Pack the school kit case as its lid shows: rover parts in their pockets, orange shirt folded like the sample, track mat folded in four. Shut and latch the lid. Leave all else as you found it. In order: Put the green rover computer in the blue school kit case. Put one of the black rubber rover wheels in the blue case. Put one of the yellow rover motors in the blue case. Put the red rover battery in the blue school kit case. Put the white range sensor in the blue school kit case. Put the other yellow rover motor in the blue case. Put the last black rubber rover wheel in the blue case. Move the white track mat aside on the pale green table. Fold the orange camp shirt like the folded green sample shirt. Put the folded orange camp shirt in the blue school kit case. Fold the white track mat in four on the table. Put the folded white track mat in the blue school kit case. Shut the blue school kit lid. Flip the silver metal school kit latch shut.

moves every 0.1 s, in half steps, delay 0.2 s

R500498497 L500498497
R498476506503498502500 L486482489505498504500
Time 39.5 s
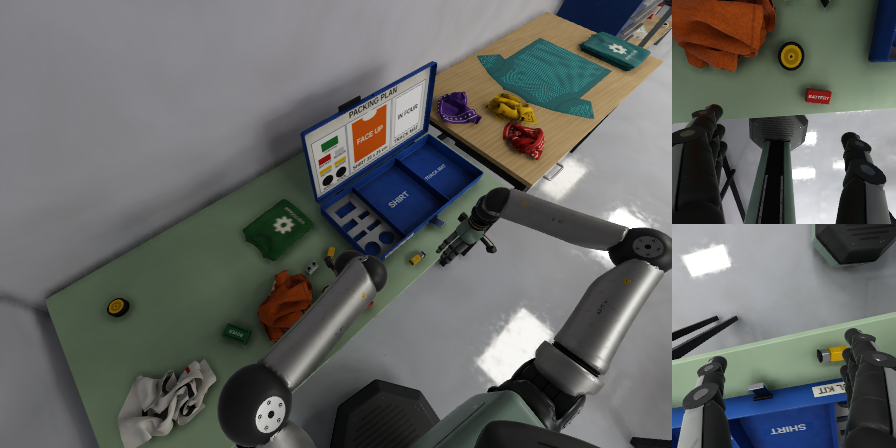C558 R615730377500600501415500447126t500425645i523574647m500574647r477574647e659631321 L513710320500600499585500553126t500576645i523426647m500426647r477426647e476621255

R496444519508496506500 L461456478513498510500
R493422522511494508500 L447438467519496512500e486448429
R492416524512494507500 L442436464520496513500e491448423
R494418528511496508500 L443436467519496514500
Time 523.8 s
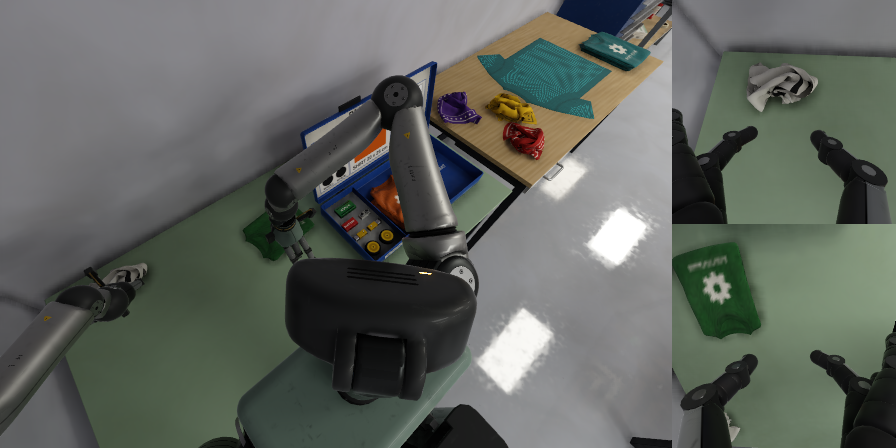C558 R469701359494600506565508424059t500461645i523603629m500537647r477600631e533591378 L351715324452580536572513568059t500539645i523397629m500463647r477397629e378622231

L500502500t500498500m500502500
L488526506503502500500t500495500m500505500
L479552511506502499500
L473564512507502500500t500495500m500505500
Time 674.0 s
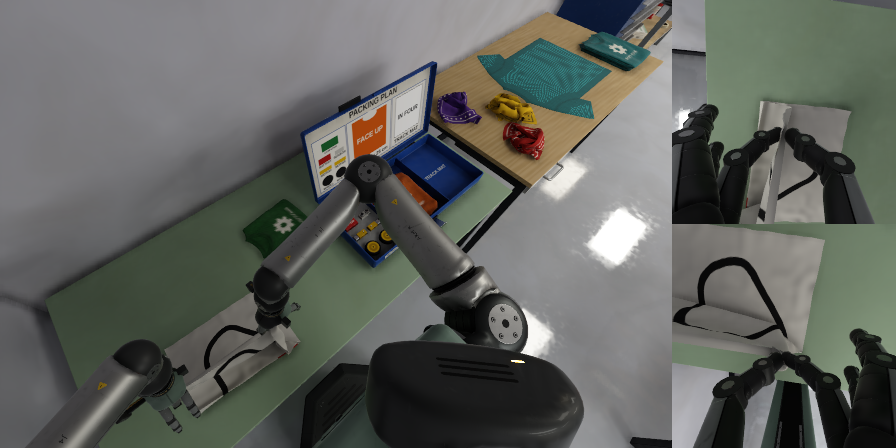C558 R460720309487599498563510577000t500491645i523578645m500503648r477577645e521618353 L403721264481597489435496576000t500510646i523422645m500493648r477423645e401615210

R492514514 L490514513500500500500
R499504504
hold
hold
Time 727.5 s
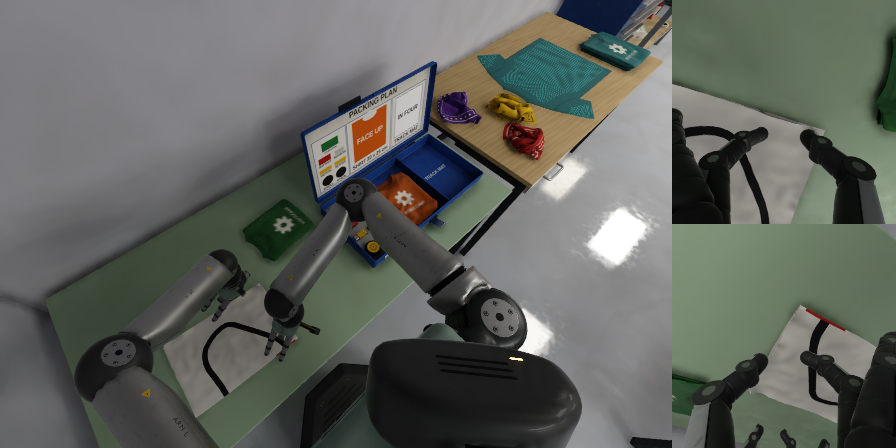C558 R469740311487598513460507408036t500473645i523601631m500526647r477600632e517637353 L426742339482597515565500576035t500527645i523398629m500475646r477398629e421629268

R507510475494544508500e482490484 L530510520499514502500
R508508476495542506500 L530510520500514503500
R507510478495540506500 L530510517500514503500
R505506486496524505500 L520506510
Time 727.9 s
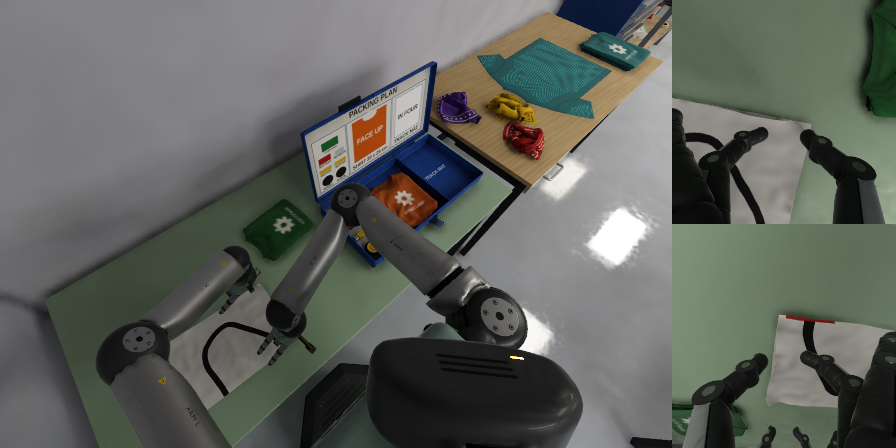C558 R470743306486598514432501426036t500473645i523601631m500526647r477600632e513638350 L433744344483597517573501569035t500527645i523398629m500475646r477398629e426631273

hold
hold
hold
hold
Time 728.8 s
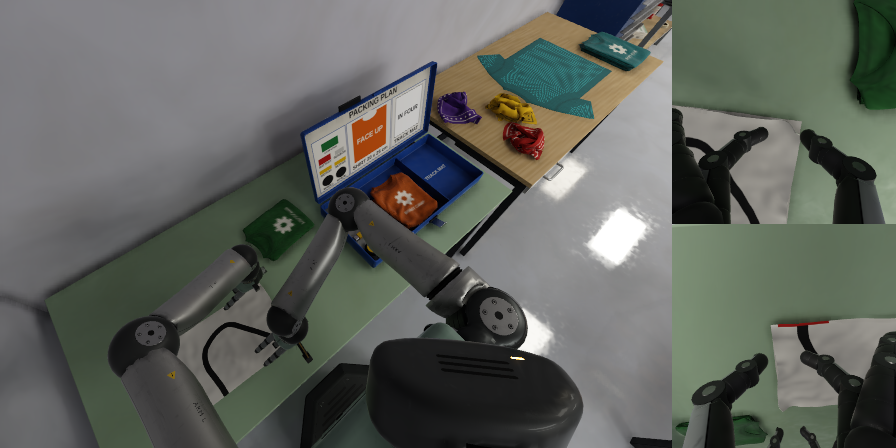C558 R470744304485598514425498434036t500473645i523601631m500526647r477600632e513640350 L435745345483597517575502566035t500527645i523398629m500475646r477398629e427632274

R501512498499502502500t500498500m500501500 L510512497496502502500t500502500m500498500e507522508
R501526498 L515526496494502501500e509536512
R503530500496500502500 L520532497494500501500t500501500e514536515
R502530497 L518530496494498501500
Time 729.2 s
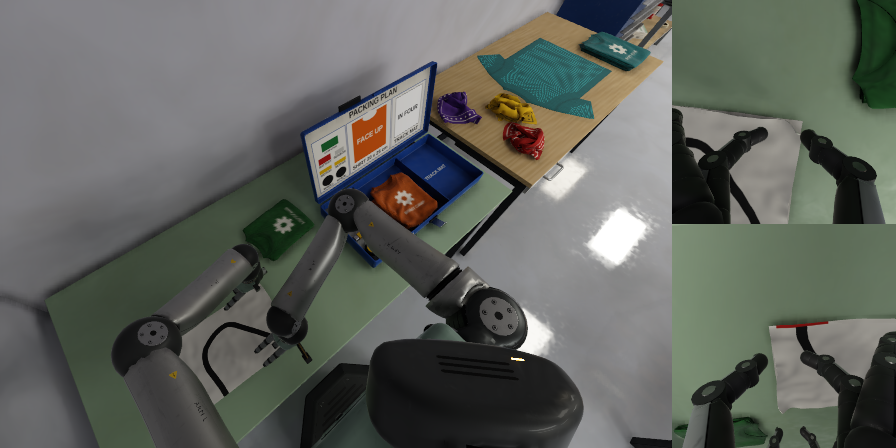C558 R470746304485598513424497435037t500472645i523601631m500527647r477600632e513642350 L436748345483597515576503565037t500528645i523398629m500473646r477398629e428636275

R502524497498500503500 L514524495
R501514498 L503512500499500502500
R502516497500500500500 L502514497
R501514498 L501514498
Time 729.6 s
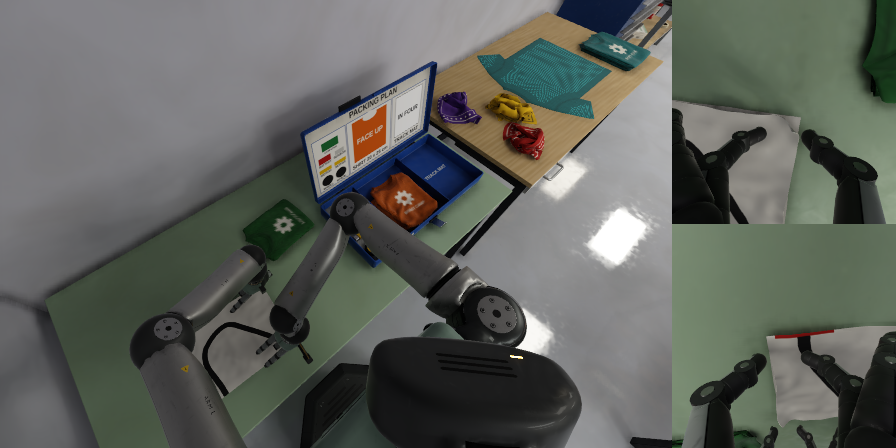C558 R470752304483598511425495434038t500471645i523601631m500527647r477600632e514646351 L438754344482598512575506566038t500529645i523398629m500473646r477398629e431640277

R501514498 L500514497
R501514498 L501514498
hold
L501500498
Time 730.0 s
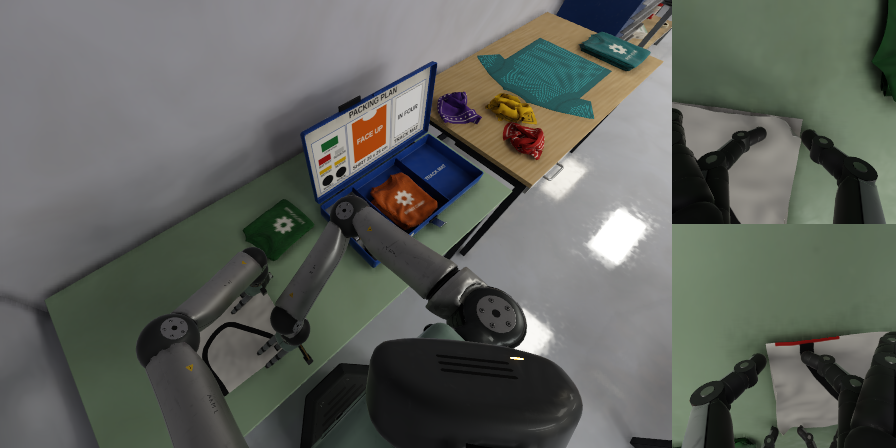C558 R470756304484598511425495434038t500471645i523601631m500527647r477600632e514649350 L439757344482598512575506566038t500529645i523398629m500473646r477398629e431643278

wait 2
R501500498 L501500498
R500502500 L501502498
R500504500 L501504498
hold
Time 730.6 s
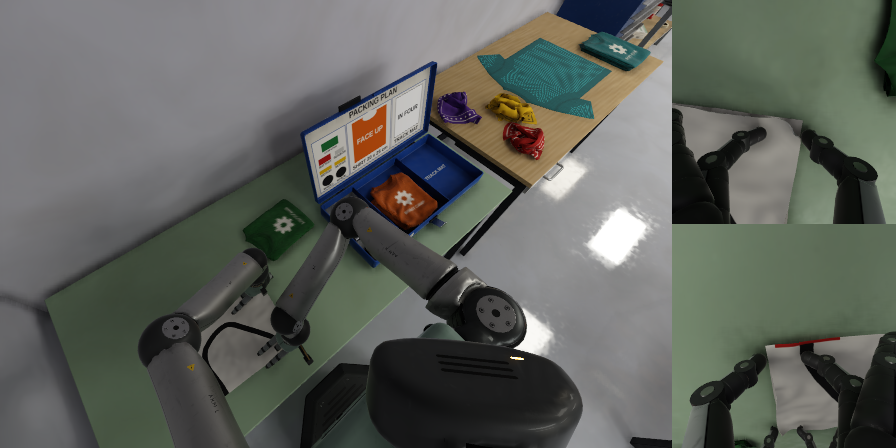C558 R470756304484598511425495434038t500471645i523601631m500527647r477600632e514649350 L439757344482598512575506566038t500528645i523398629m500473646r477398629e432643278

R501504498 L500504497
Lt500501501
Lt500502501
Rt500500501
hold
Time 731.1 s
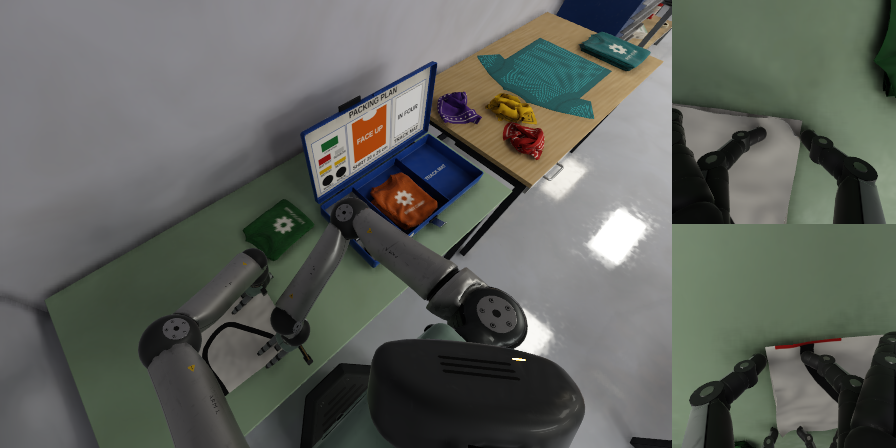C558 R470756304484598512425495434038t500471644i523601631m500527647r477600632e514650350 L439758344482598513575505566038t500528645i523398629m500473646r477398629e431643278

hold
Lt500502501
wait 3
Lt500503501
hold
hold
Rt500502500i500502498m500497500 Lt500501500
R500502497t500507498i500499500m500489497r500501499 L498504496t500496499i500501501m500507499r500501501
R498502496t500514496i500497503m500480493r500498502 Lt500490498i500504504m500514497r500506505
R496502495t500520493i500495504m500473489r500495504 L496504495t500484495i500506505m500523492
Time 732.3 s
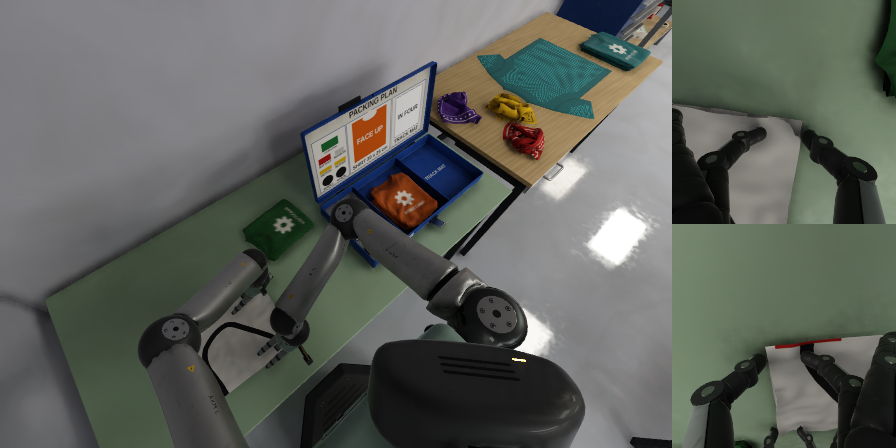C558 R470756304484598512425496434033t500472645i523600632m500523646r477599632e514650350 L439758344482598513575505566036t500528644i523398629m500474646r477398629e431643278

Rt500518494i500494504m500479491r500494505 L495502494t500484496i500506505r500506505
R498500496t500510498i500494505m500491498r500494505 L496500492t500486496i500506505m500515494r500506505
R498500496t500492505i500508493m500518509r500506495 L499498494t500494500i500506505m500503501r500507505
R501498498t500490505m500521509r500509492 L501498498t500509504i500494494m500484508r500493494
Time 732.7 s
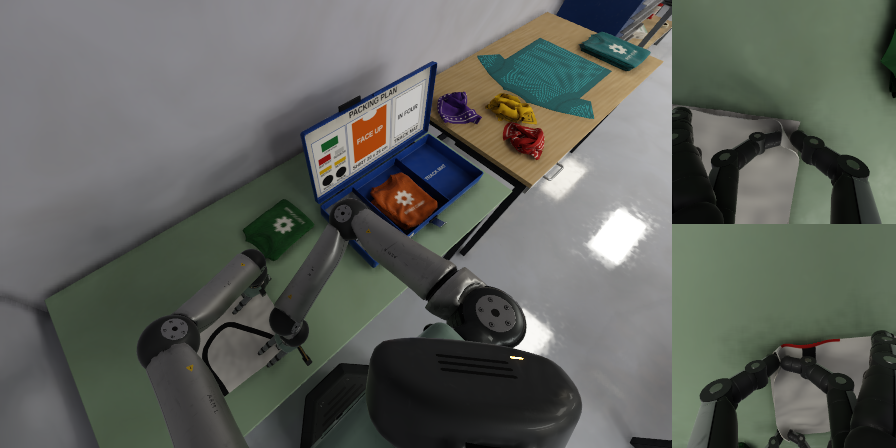C558 R469757304484598512425495434000t500487641i523593637m500504639r477593637e514650349 L437758344482598512575506566000t500513641i523404635m500496639r477404635e431643277

Rt500490504r500510492 L503498500t500511505i500494495m500481509r500492494
Rt500491503m500505501r500507494 Li500495496m500485506r500491493
Rt500492502m500498499r500503497 Lt500508503i500496497m500495501
Rr500503497 Lt500507502i500496496
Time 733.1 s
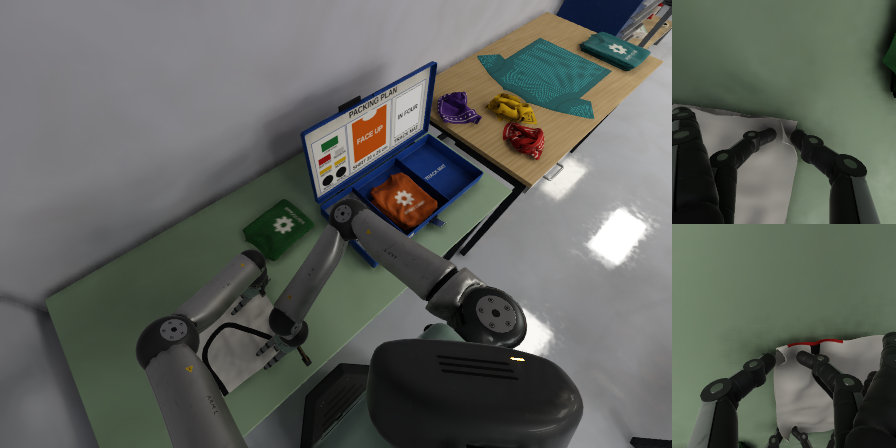C558 R469756303483598512425495434024t500481645i523602629m500523648r477600631e513650349 L437758343482598512575506566020t500518644i523402633m500480648r477399631e431643277

Rt500493502r500501499 Lt500507502i500496497r500499499
Lt500508502i500496496
Li500497497m500501500
Lt500508502
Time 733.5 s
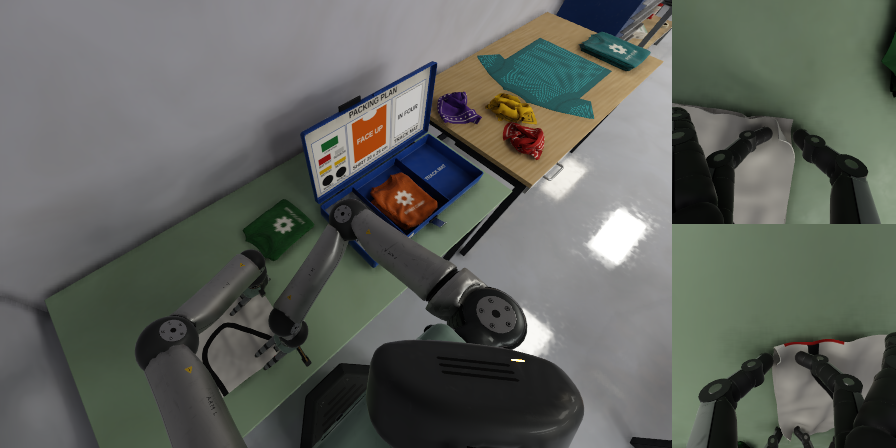C558 R468756303483598512425495434023t500479645i523602629m500520647r477603629e513650349 L437758343482598512575506566022t500520645i523399630m500479647r477398629e431643277

hold
Rt500498501m500498500 Lt500503501m500502499
Rt500501500m500496499 L503504500t500499500m500504499
R503504500t500507498i500497503m500489497r500497503 L501504498t500494498i500504503m500511496r500503502
R500502497t500513496i500495504m500482493r500494505 L501502496t500488496i500506505m500518493r500506505
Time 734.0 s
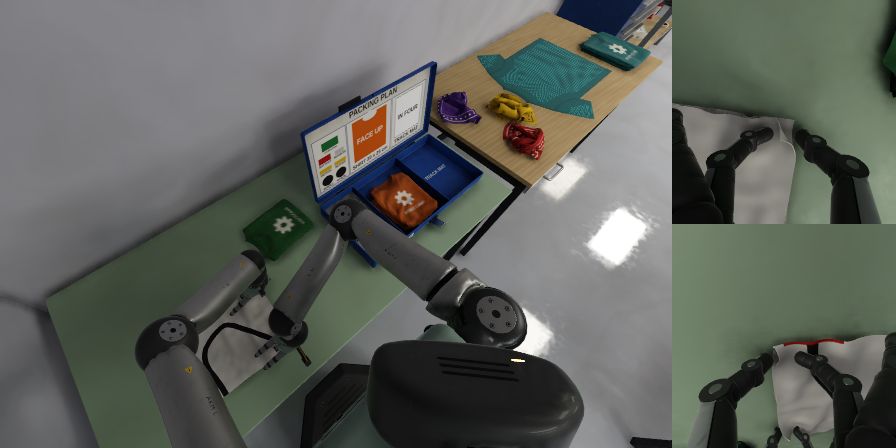C558 R469756303484598512425495434021t500480645i523602629m500518647r477602629e513650349 L437758343482598512575505566021t500520645i523397629m500482646r477397629e431643277

R496502495t500515495i500494505m500481492r500494505 L498502493t500486495i500506505m500519492r500506505
R496500495t500515494i500494505m500482491r500494505 L496500495t500486495i500506505m500517493r500506505
R499498494t500514494i500494505m500483492r500494505 L498498496t500486494i500506505m500516492r500506505
R499500494i500493505r500493505 L499500494i500507505m500517492r500507505
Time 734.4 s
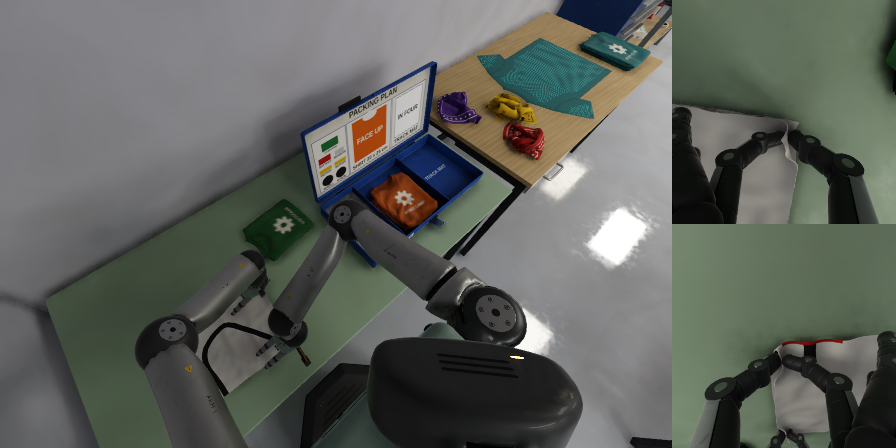C558 R468757303484598512425495434000t500488643i523597634m500506642r477596634e513650349 L437758343482598512575506566000t500512642i523404635m500495642r477404635e430643277

R498502496t500514494i500493504 Lt500486494i500507504r500507504
R498502496i500493504m500482491 L498502496i500507504r500505503
R498502496t500515494i500493504r500496502 Lt500487495i500507504m500515493r500506504
R498502496i500493504r500496503 L496504495t500486494i500507504m500516492r500507504
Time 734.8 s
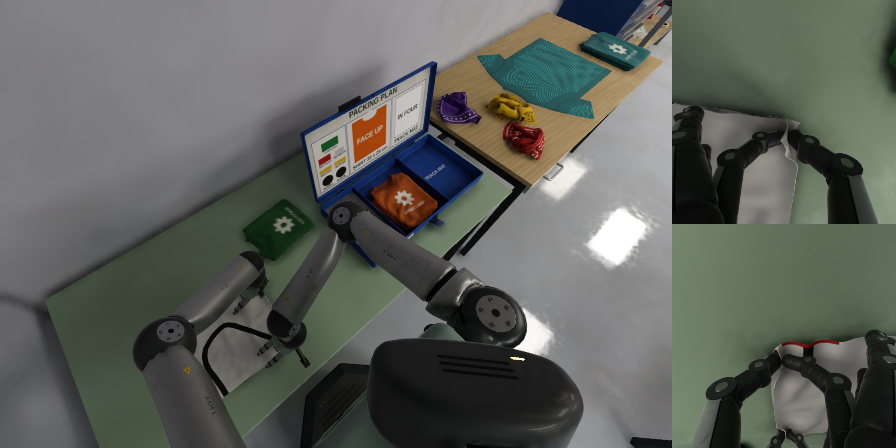C558 R467757303483598512425495434000t500488643i523588640m500505642r477589640e512650348 L436758343482598512575506566000t500512643i523413640m500495642r477412640e430643277

R498502496t500515493i500493504r500495503 L496504495t500485494i500507503m500518491r500505503
R498504496t500515493i500494503m500481490r500497502 Lt500485493r500502501
Rr500500499 Lt500484493i500503501r500501500
Rr500500499
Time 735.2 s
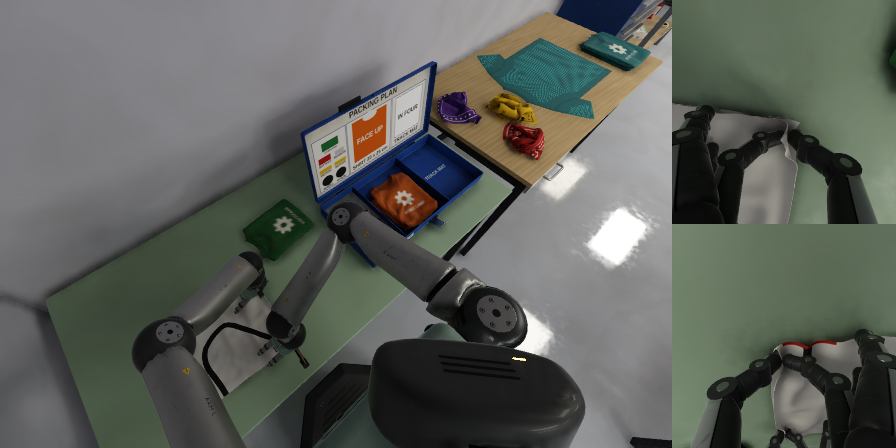C558 R467757302484598512425495434000t500488643i523580644m500506643r477584643e512650348 L436758342482598513575505566000t500512643i523421644m500495643r477418644e429643276

R498502499r500499500 Lm500519490r500502500
Rr500495502 L496504495r500503501
Rr500494503 Lr500503501
L498502496
